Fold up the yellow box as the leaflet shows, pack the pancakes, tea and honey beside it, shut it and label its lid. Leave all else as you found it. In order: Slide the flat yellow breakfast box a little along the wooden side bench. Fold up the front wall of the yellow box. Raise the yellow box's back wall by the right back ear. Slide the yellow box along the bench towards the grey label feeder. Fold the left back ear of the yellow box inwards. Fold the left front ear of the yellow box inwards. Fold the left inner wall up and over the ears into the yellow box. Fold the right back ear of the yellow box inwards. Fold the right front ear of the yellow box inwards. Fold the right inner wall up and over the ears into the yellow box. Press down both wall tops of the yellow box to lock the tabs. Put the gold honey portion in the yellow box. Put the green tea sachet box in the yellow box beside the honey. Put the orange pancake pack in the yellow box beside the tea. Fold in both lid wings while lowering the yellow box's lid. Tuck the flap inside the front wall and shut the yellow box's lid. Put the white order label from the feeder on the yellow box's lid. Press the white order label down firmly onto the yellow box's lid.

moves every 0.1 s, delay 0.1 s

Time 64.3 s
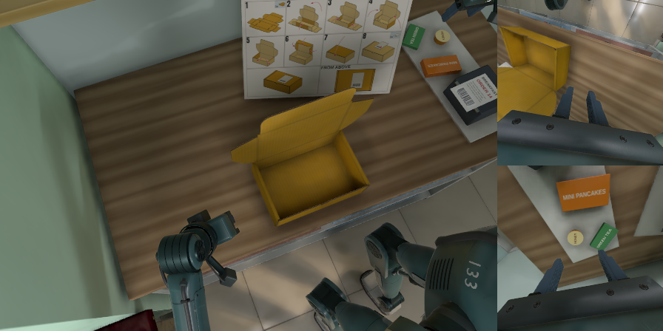C570 R644714438494597521403499475066e684674363 L489704291527587540415541467026e491674198

hold
hold
hold
R503520503494500498497
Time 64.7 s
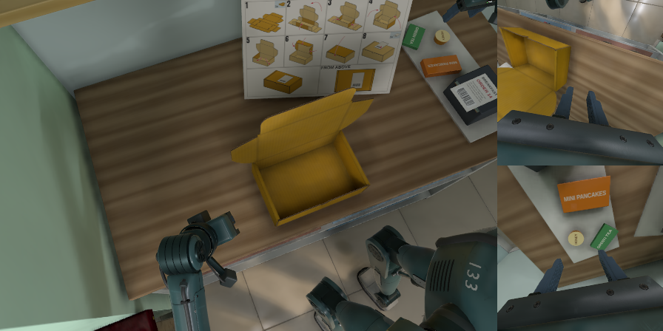C570 R644714438493597522403499475066e685674362 L489704291527587540415541467026e491674198

R505542505488500496500
R503552504491500497500
R501550501497500498495
R502539499
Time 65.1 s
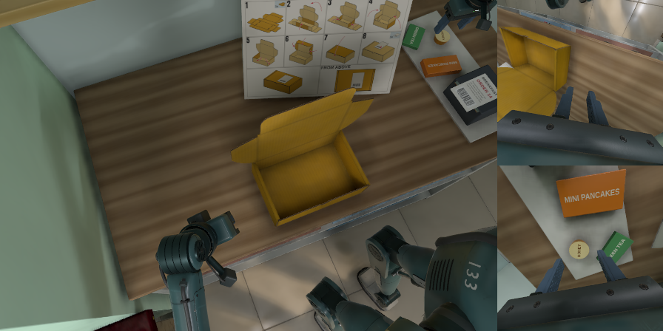C570 R645731440497599510403500476059e676678365 L489704291527587540415541467026e491674198

R500527500
R500514501
hold
hold
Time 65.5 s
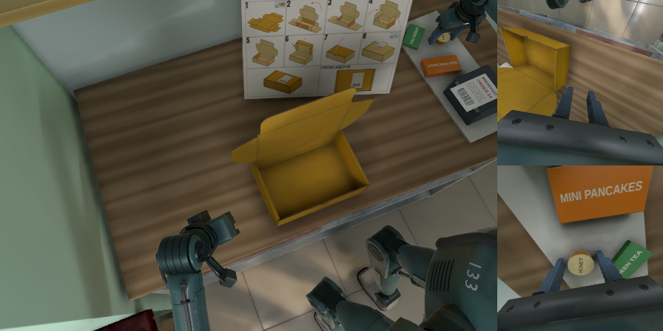C570 R645740439498599510403500476058e674682364 L489704291527587540415541467026e491674198

hold
R500499500500500501497
R500497500
R500497500500500500497
hold
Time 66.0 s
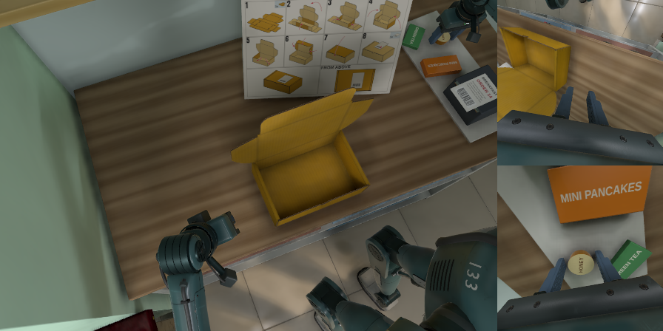C570 R645740439497599510403500476052e675682364 L489704291527587540415541467026e491674198

R499500500500500500497
hold
R500500500500500500497
hold
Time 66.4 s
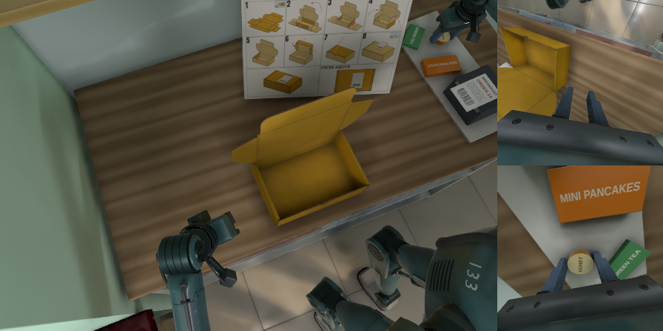C570 R645740439498599510403500476046e675682364 L489704291527587540415541467026e491674198

R500500500500500500497
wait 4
R501500500
hold
hold
